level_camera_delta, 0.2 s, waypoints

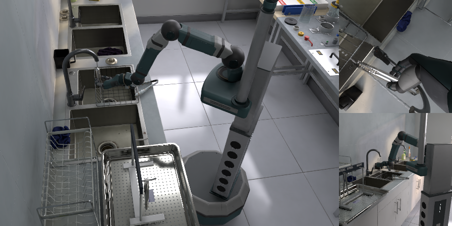R -319 1208 1445, -72 18 67, -66 11 -74, 19, tips 16 27 125, 24 60 126, 7 62 126. Base. Camera 1376, 5 71 70, 100 -7 0

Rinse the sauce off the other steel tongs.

R486501509507499491485t500504499i499498499m500498499 B500500500
